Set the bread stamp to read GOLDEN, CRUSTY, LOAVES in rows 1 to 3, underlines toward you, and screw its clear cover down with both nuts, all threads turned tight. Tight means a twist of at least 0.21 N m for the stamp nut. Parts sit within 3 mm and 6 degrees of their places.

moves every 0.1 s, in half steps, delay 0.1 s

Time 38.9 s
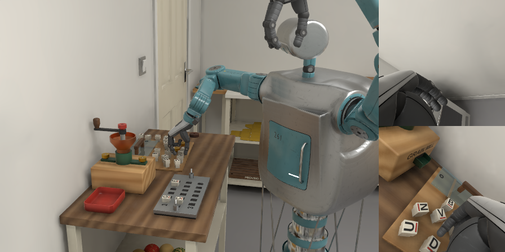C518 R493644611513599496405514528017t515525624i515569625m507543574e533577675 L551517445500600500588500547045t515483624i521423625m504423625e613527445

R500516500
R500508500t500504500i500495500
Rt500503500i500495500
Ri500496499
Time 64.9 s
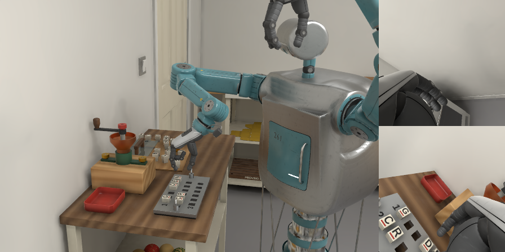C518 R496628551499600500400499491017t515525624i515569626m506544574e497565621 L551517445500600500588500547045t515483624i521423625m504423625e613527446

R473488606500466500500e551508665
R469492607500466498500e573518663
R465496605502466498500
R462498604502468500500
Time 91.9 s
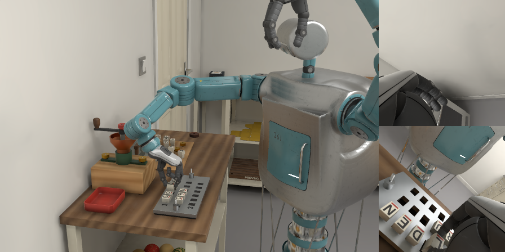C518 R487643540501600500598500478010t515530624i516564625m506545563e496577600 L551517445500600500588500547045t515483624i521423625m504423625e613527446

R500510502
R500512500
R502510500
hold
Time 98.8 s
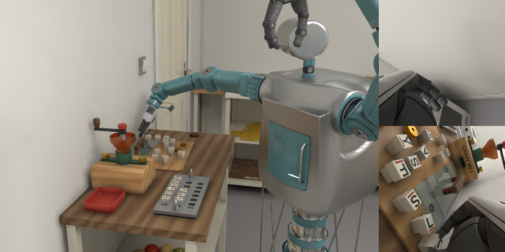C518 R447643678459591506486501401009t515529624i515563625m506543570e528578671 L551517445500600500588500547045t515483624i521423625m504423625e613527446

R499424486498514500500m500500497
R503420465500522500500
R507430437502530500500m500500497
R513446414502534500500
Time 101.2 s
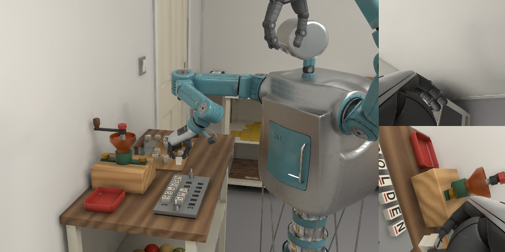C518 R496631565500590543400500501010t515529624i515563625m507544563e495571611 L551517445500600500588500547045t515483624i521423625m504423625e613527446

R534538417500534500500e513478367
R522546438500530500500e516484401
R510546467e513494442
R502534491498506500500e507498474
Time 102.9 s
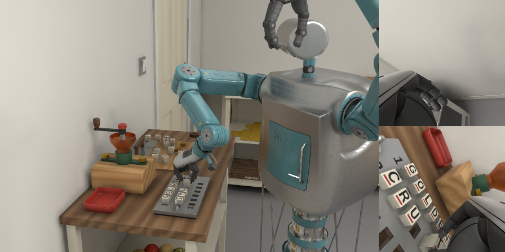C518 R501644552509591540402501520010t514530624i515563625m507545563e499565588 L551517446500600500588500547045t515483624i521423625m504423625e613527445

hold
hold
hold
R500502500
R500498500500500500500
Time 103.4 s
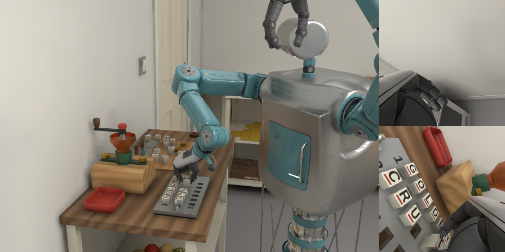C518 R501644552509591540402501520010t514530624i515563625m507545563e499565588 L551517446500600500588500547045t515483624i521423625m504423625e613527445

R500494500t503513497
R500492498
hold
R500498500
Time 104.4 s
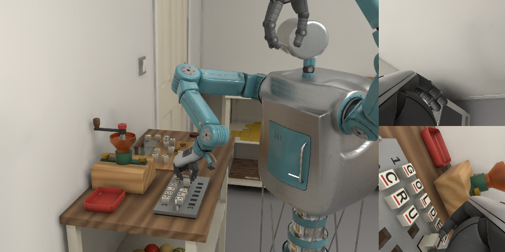C518 R501644552510591540402501521010t515529624i515563625m507545563e499565588 L551517445500600500588500547045t515483624i521423625m504423625e613527445

hold
hold
hold
R500508500
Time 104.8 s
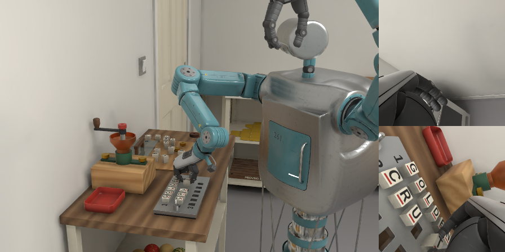C518 R501645552509591540402501521010t515529624i515563625m507545563e499566588 L551517445500600500588500547045t515483624i521423625m504423625e613527445

R500516500
R500516500
R500508500t501510497i501491498
R500504500498502500500t500503499i500497499
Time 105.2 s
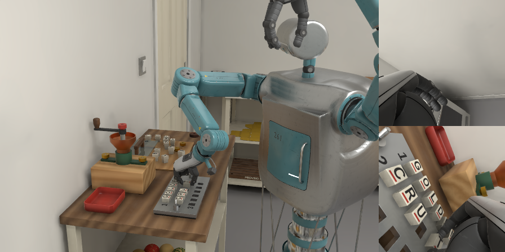C518 R501647552509591540402501521010t515530624i515564625m507545563e499567587 L551517445500600500588500547045t515483624i521423625m504423625e613527445

Rt500499500i500501500
Rt500499500i500501500
R502500500t500498500i500502500
Rt500498500i500502500
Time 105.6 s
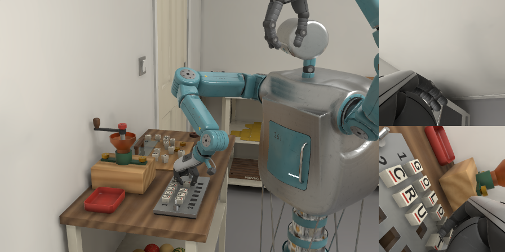C518 R501647552510592539402501522013t515528624i515565625m507545563e499567588 L551517445500600500588500547045t515483624i521423625m504423625e613527445

R502498500t500497500i500503500
R500492500
R500484500i500502500
R500472500m500499504
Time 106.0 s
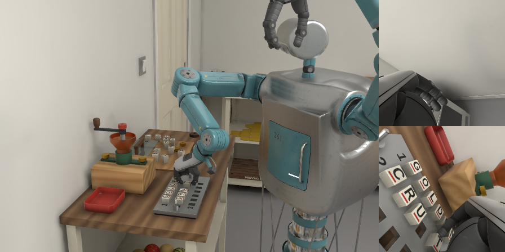C518 R501646552510592539402501521017t515525624i515568625m507545563e499567588 L551517445500600500588500547045t515483624i521423625m504423625e613527445

R495462505498500500500m500499506
R481452524494502501500m500500506
R465448546492504502500m500500503e493456573
R455456569490506502500m500500502e495464593
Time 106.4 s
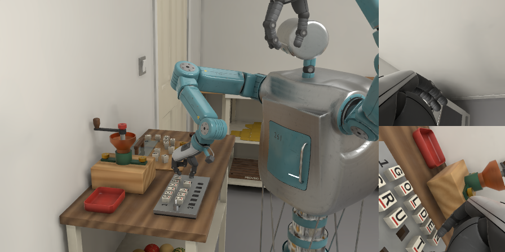C518 R497636557509593535403501523017t515525624i515569625m507545569e498560597 L551517445500600500588500547045t515483624i521423625m504423625e613527445

R452468585488506502500m500500502e499472615
R454478595489506504500
R460486600491506504500m500500502
R464490603491506504500m500500502
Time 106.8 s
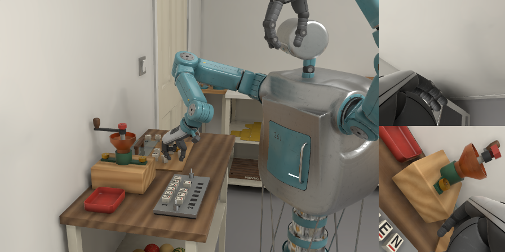C518 R487631578508596526404501527017t515525624i515569625m507544571e499556623 L551517445500600500588500547045t515483624i521423625m504423625e613527445

R466490603491506504500m500500502
R471492604491506504500m500500502e551516626
R473496604489506504500e563534628
R473496604489504504500e575560627
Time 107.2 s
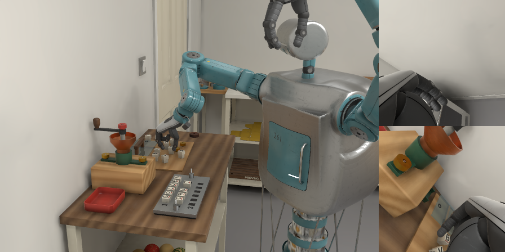C518 R481630597507598519405501531017t515525624i515569625m507544573e509561650 L551517445500600500588500547045t515483624i521423625m504423625e612528446

R473496608491506504500m499500501e589568614
R476498609491506504500
R473498608491506504500
R473500608491506506500
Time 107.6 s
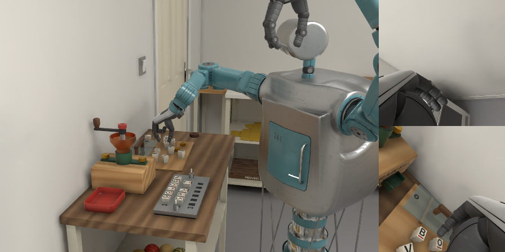C518 R475629620505599511406501534017t515525624i515569625m506544574e529575672 L551517445500600500588500547045t515483624i521423625m504423625e612527446

R473500608491506506500
R473502606491506506500
R473502604491506504500
R469504605491506504500
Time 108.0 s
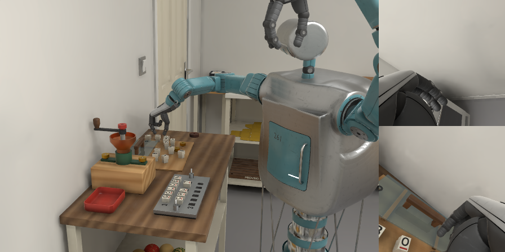C518 R469629644502600502408501539017t515525624i515569625m506544574e546585680 L551517445500600500588500547045t515483624i521423625m504423625e612527446

R466506603493504504500
R462510602
R459514596
R457520587e493502497
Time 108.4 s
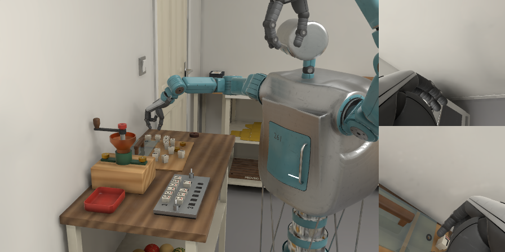C518 R461632665501600500408501540017t515525624i515569625m506544574e552587681 L551517445500600500588500547045t515483624i521423625m504423625e612527446

R458526572
R467532548
R479534527
R490522510500502502500
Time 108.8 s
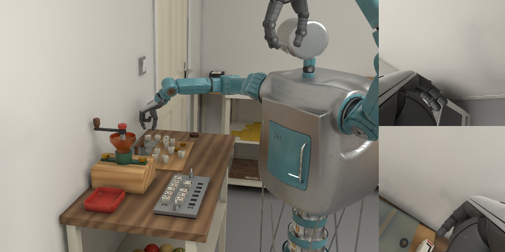C518 R455638675501600500408501540017t515525624i515569625m506544574e549586680 L551517445500600500588500547045t515483624i521423625m504423625e613527445

hold
hold
hold
hold
R500512500
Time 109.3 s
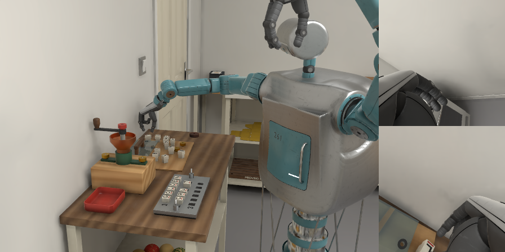C518 R454639675500600500408500540017t515525624i515569625m506544574e548586680 L551517445500600500588500547045t515483624i521423625m504423625e613527445

R500526498
R500530498
R500526500t501502500i500498500
R500520502t501504500i500495500
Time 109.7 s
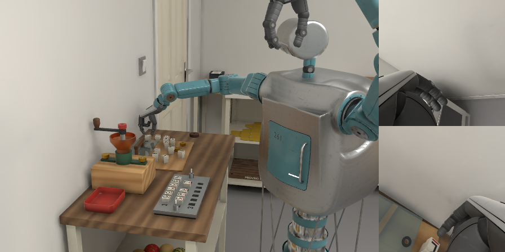C518 R454644674500600500408500540017t515525624i515569625m506544574e548586680 L551517445500600500588500547045t515483624i521423625m504423625e613527445

R500512500t500504500
R500506500t500504500i500495500
Rt500504500i500497500
Rt500503499i500496499
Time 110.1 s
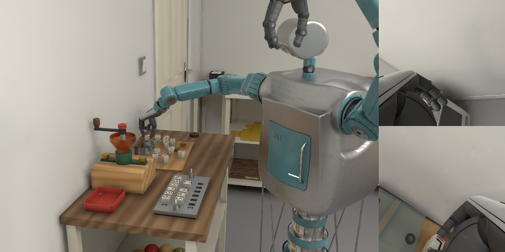C518 R454646675500600500408500540011t515529624i515565626m506544574e547586680 L551517445500600500588500547045t515483624i521423625m504423625e613527445

Rt501507498i501491497m500500497
Rt501512497i502487496
R500490500t501512497m500500497
R502468500t501513497m500500497
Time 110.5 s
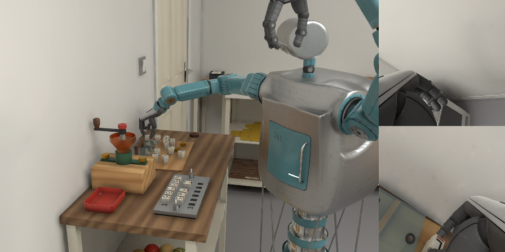C518 R454645675500600500409500540010t515529624i516563625m506544571e548586680 L551517445500600500588500547045t515483624i521423625m504423625e613527445

R503450495500494500500m500500497
R508440488500484500500m500500497e515510503
R517446474500472500500
R528460457500464500500m500500497
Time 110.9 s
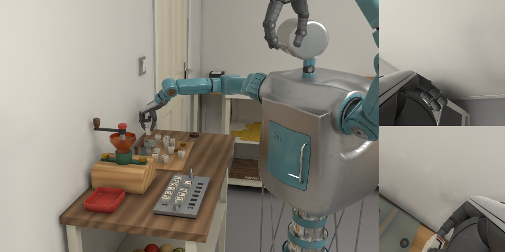C518 R457633671500600500404500527010t515530624i516563625m506544567e551587681 L551517445500600500588500547045t515483624i521423625m504423625e613527446

R534474446502462500500
R535482442500460500500m500500497
R534488440500460500500e521512502
R534492438500460498500m500501498e516514501
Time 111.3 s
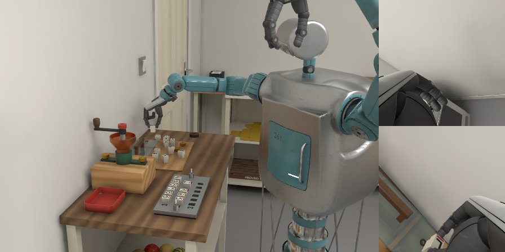C518 R464629658500600501400500498010t515530624i516563625m506544564e557589682 L551517445500600500588500547045t515483624i521423625m504423625e613527446

R532494436498460498500
R532494436498460500500
R532494436500460500500
R530496437500460498500
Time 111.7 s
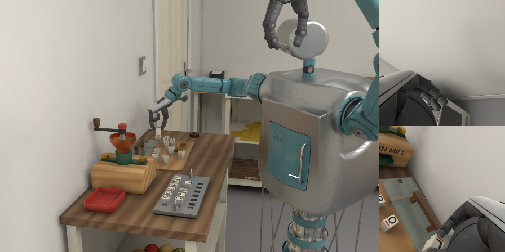C518 R471628645500600501405500469010t515530624i516563625m506545563e559590682 L551517445500600500588500547045t515483624i521423625m504423625e613527446

R528498437500460498500e496504499
R528498437498460500500
R529498435498460500500
R527496435500462498500
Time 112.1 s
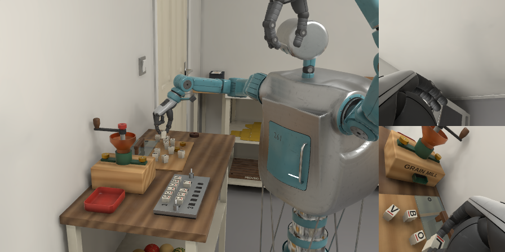C518 R477628631500600500418500443010t515530624i516563625m506545563e558590682 L551517446500600500588500547045t515483624i521423625m504423625e613527446

R527498433500462498500
R527500433500460500500e474492495
R525500435500460500500e472498494
R525498434498460498500
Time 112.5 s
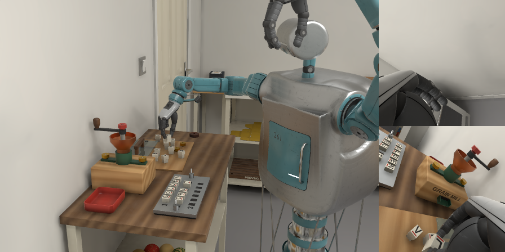C518 R483627617500600501438500422010t515530624i516563625m506545563e553588681 L551517446500600500588500547045t515483624i521423625m504423625e613527445

R523498434498460498500
R523500434500460500500
R523500434500460500500
R523502432500460500500
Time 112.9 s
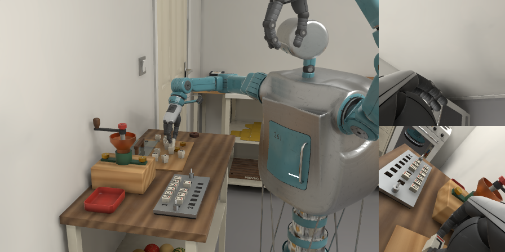C518 R488627603500600500463500407010t515530624i516563625m506545563e544583679 L551517445500600500588500547045t515483624i521423625m504423625e613527445

R523502432500460500500
R523500432498460498500
R521500434498460498500
R519502433500462500500
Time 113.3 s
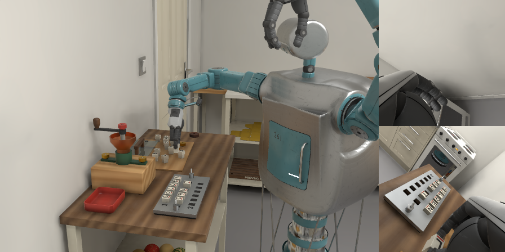C518 R492628591500600500488500401010t515530624i516563625m506545563e532576674 L551517445500600500588500547045t515483624i521423625m504423625e613527445

R519502433500462500500
R518500431500460500500
R518500431498460500500
R518502431498460500500e440466437
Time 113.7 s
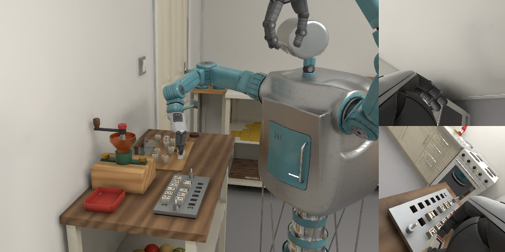C518 R496628576500600500517501402010t515530624i516563625m506545563e518569663 L551517445500600500588500547045t515483624i521423625m504423625e613527445

R517504433500460498500e441468431
R516504431500460500500e448476427
R516504431500462500500e452484424
R514502432498462500500
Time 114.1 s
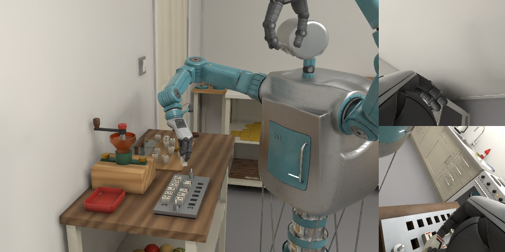C518 R499629561500600501545500411010t515530624i516563625m506545563e507564647 L551517445500600500588500547045t515483624i521423625m504423625e613527445

R512504432500460500500
R512506430500460500500
R512506430498460500500
R512508430498460500500e475508407
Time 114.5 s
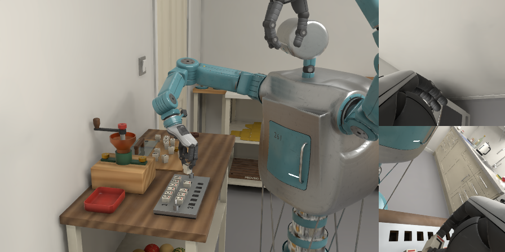C518 R502630545500600500572500430010t515530624i516563625m506545563e499564629 L551517445500600500588500547045t515483624i521423625m504423625e613527445

R510508430500462500500e480510404
R508510431500462500500e488512400
R507514433498460500500e494518403
R507518435498460500500e500524400
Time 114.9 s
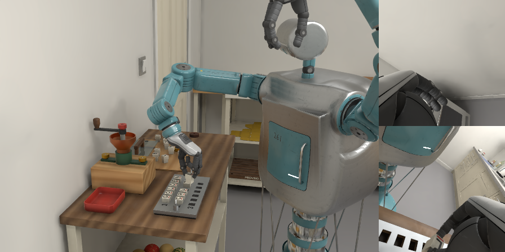C518 R504632530500600500589500454010t515530624i516563625m506545563e496567608 L551517446500600500588500547045t515483624i521423625m504423625e613527446

R506526442500462502500e506528403
R502532451500462502500e512528412
R502536469500468500500e513530434
R501540487500482500500e509526463
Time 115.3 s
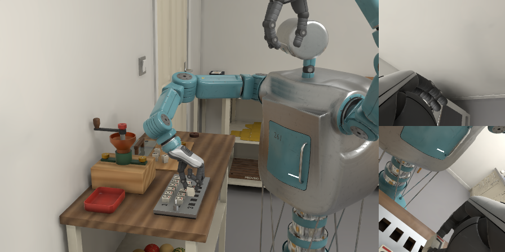C518 R505639522501600500597499477010t515530624i516563625m506545563e498574590 L551517445500600500588500547045t515483624i521423625m504423625e613527446

R499532496
hold
hold
hold
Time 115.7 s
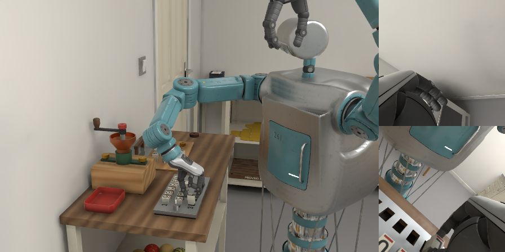C518 R505642521500600500598500478010t515530624i516563625m506545563e499576588 L551517445500600500588500547045t515483624i521423625m504423625e613527445

R500500502500498502500
R503502504501498504500
R502504502
R500506500
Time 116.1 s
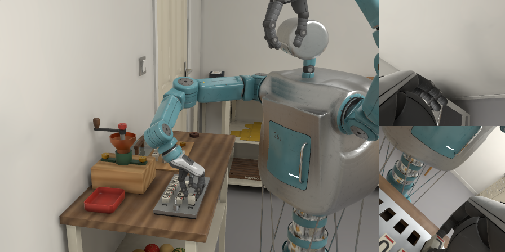C518 R505643522498600501598502479010t515530624i516563625m506545563e498575588 L551517445500600500588500547045t515483624i521423625m504423625e613527445

R500510500
R500512500
hold
hold
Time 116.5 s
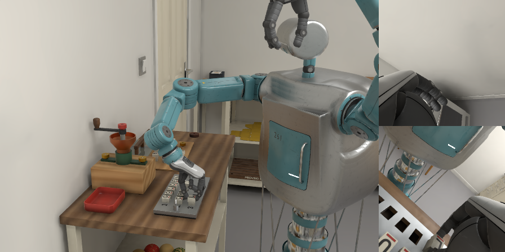C518 R505645522498600501598502479010t515530624i516563625m506545563e499577588 L551517445500600500588500547045t515483624i521423625m504423625e613527445

R500500500t502513496
hold
hold
R500508500
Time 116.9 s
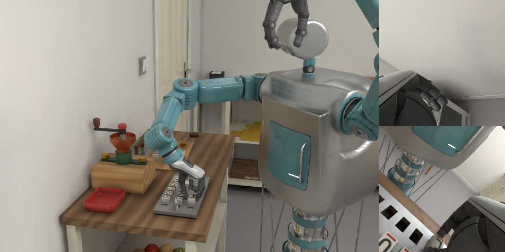C518 R505645522498600501598502479010t516530624i516564625m506545563e499577588 L551517445500600500588500547045t515483624i521423625m504423625e613527445

R500516500
R500514500
R500508500t501509498i501491498
Rt500503499i500497499
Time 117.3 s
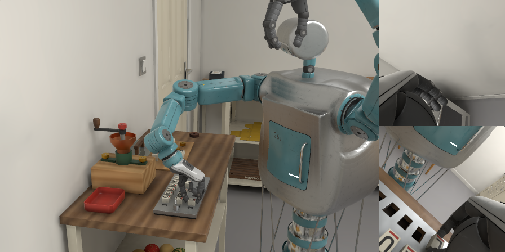C518 R505647522498600500598502479010t516530624i515564625m506545563e499578587 L551517445500600500588500547045t515483624i521423625m504423625e613527445

R500502500500502500500t500499500i500501500
Rt500499500i500501500
R502502500500500500500t500498500i500502500
R502500500t500498500i500502500
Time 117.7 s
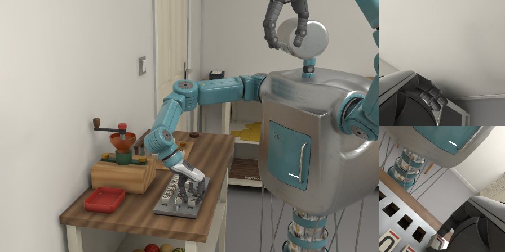C518 R505647522498600501598502478013t516528624i515566625m506545563e499578588 L551517445500600500588500547045t515483624i521423625m504423625e613527445

R502496500t500497500i500503500
R502490500
R500484500m500499504
R500474502500502500500m500500506
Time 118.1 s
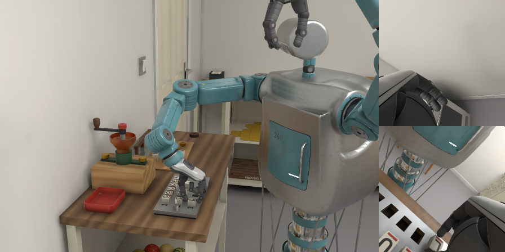C518 R505646522498600501598502479017t515525624i515569625m506545564e499577588 L551517445500600500588500547045t515483624i521423625m504423625e613527445

R499462506500508500500m500500506e494474520
R494458522500522500500m500501504e489464545
R488460541500534500500m500500502
R484468559500538498500m500500502
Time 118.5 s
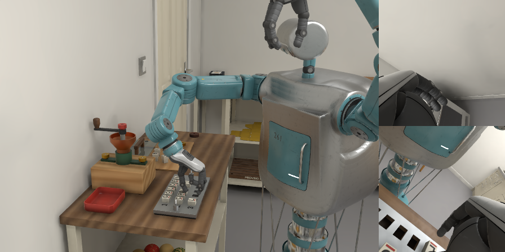C518 R504637528498600501592502462017t515525624i515569625m506545570e496571597 L551517445500600500588500547045t515483624i521423625m504423625e613527446

R482476571500540498500m500500502
R479482576500540500500m500500502e502480606
R479486578500540500500e509480602
R482488579500540498500m500500501e517486601
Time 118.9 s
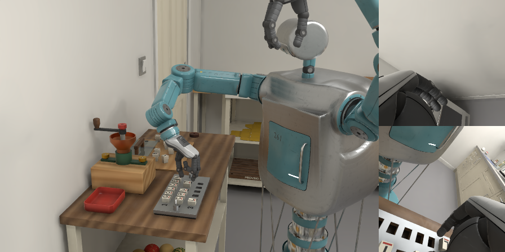C518 R500633542498600501579502439017t515525624i515569625m506545572e496567619 L551517445500600500588500547045t515483624i521423625m504423625e612527446

R480490580500540498500m500499501e525486599
R480492580500540500500e529494592
R479494578502538500500m500499501e536500593
R479494578502538500500m500500501e541506590
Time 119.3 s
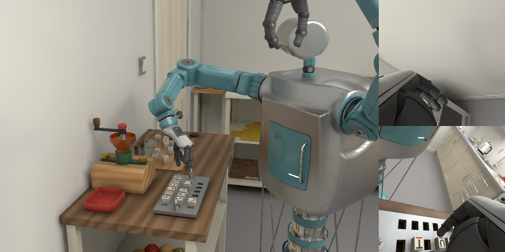C518 R495631560499600501556501417017t515525624i515569625m506543573e503565640 L551517445500600500588500547045t515483624i521423625m504423625e613527445

R477496578500540500500e546504584
R480496580500540500500e552510581
R480496580500540500500
R480496580500540500500
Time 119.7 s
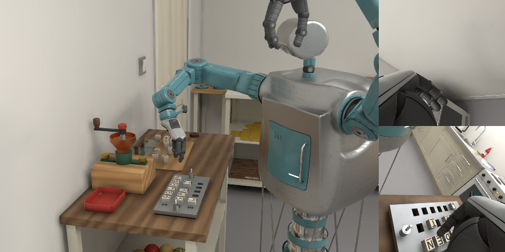C518 R492631575499600501532501405017t515525624i515569625m506544574e514568658 L551517445500600500588500547045t515483624i521423625m504423625e613527445

R477496578500538500500
R480498580502538500500
R480498580502540500500
R479498578500540500500
